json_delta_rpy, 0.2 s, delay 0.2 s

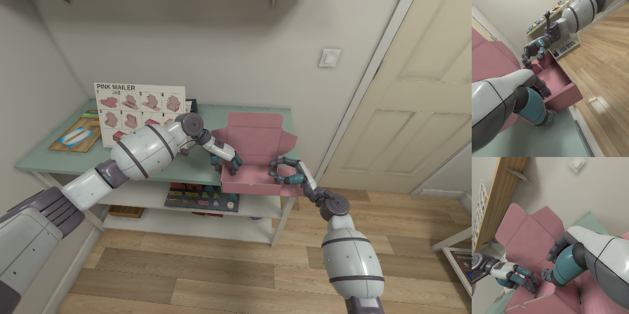R 682 -89 878, 14 98 -11, 98 -12 15, 24, tips 26 38 153, 29 82 154, 9 84 155. L 690 110 837, 1 -1 -100, -4 100 -1, 28, tips 21 -44 153, 30 -92 155, 6 -93 154. Base. Head 6 47. Camera 169 9 1484, 68 7 -73, 10 -99 0

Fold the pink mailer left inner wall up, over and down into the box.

{"right": {"grip": 0.23}, "left": {"grip": 0.00, "thumb": {"thumb_x": 1.1, "thumb_y": -9.3, "thumb_z": -3.3}, "index": {"index_x": 0.0, "index_y": 5.0, "index_z": -1.0}, "middle": {"middle_x": 1.0, "middle_y": 3.5, "middle_z": 0.0}}}
